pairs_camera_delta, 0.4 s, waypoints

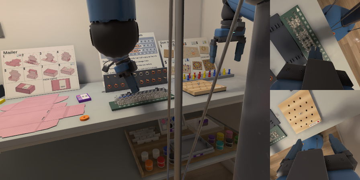R 380 -131 639, 8 91 42, 100 -7 -4, 94. L 0 -1 653, 40 90 16, -41 33 -85, 5. Base. Camera 250, -8 -96 -28

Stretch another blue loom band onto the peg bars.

R: position x=+0 y=+0 z=+0 rotation rx=-0.6 ry=+0.0 rz=+0.3 | L: position x=-13 y=+0 z=+4 rotation rx=-2.9 ry=-22.7 rz=-21.6 grip=+3 | base forward=+0 left=+0 turn_left=-0.1
